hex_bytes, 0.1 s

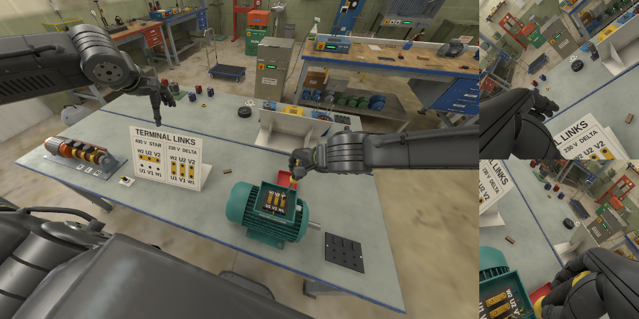R 168 397 282, -2 100 -4, -15 3 99, 21, tips 13 21 104, 18 53 105, 3 56 104, -11 49 101, -23 52 92. L -220 274 413, 0 100 0, -13 0 -99, 81, tips 13 10 103, 18 -89 104, 3 -90 105, -11 -90 102, -24 -88 86. Base. Camera 802, 0 77 64, 100 0 0

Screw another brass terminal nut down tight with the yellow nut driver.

7F77F78048167F0636EC68008008008008008008008008008008008008008008008077FC800800800800000800800800800800800800800800800800800800800800800800800
